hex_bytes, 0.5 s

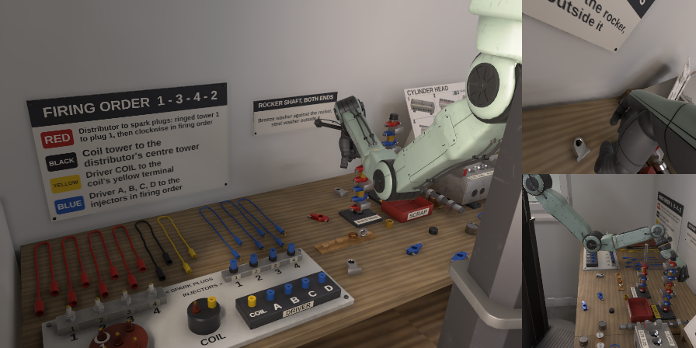R 316 585 1381, 3 100 -2, 45 0 89, 22, tips 22 28 129, 23 85 131, 8 53 89, -13 48 80. Base. Camera 1501, 1 41 91, 100 -2 0

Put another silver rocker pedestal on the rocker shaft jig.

8A779AAF7838730A50D06800800800800800800800800800800800800800800800
